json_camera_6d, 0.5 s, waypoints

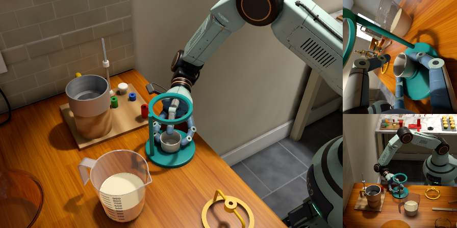R -2 60 927, -18 83 -52, 6 54 84, 51, tips 0 -32 146, 30 15 147, -31 15 147. Base. Camera 713, 0 -74 -67
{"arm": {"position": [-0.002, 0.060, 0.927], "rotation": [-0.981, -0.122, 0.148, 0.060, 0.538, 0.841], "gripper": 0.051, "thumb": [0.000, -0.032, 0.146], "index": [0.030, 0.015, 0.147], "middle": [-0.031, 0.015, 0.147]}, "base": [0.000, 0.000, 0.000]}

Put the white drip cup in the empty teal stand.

{"arm": {"position": [-0.001, 0.060, 0.927], "rotation": [-0.981, -0.122, 0.148, 0.060, 0.537, 0.841], "gripper": 0.046, "thumb": [0.000, -0.042, 0.146], "index": [0.017, 0.025, 0.141], "middle": [-0.017, 0.024, 0.141]}, "base": [0.000, 0.000, 0.000]}
